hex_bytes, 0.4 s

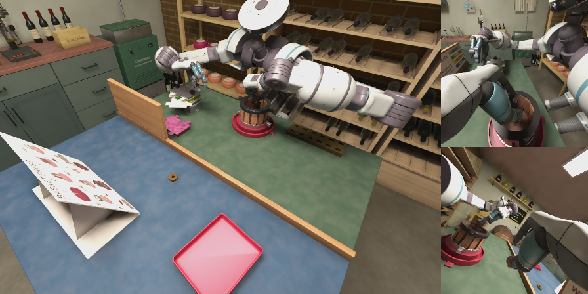R -86 467 940, 49 71 -50, 50 -70 -51, 23, tips 22 28 153, 22 88 155, 9 54 93. L 173 485 894, 24 86 45, 84 5 -55, 24, tips 22 -28 153, 22 -88 155, 8 -56 79. Base. Camera 660, 1 67 74, 100 -1 0

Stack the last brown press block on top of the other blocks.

800800800800800800CF080080080080080080080080080079180C8BE800800800ED8800800800800800800800800800800800800
